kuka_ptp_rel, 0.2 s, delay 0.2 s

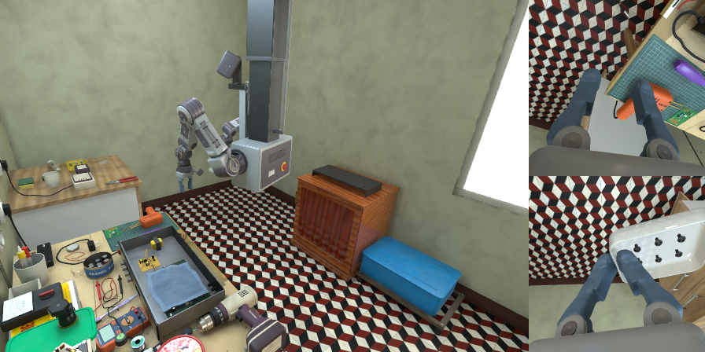R joints 127 26 53 112 58 -11 -8, 401 -152 172, 21 0 -98, 0 100 0, 1. L joints 161 19 12 136 24 -26 -6, 290 233 190, 0 0 -100, 0 100 0, 32. Torso joints 387. Base. Camera -668 1035 758, 50 -78 -38, -84 -55 4

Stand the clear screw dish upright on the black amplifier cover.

R: PTP_REL {A1 -0.02, A2 -0.02, A3 0.05, A4 0.13, A5 0.00, A6 0.04, A7 0.15}
R: GRIP(0.0)
L: PTP_REL {A1 0.09, A2 0.05, A3 -0.09, A4 0.13, A5 0.03, A6 0.04, A7 -0.06}
SET_base({forward -10.8, left -12.6, turn_left -3.10})
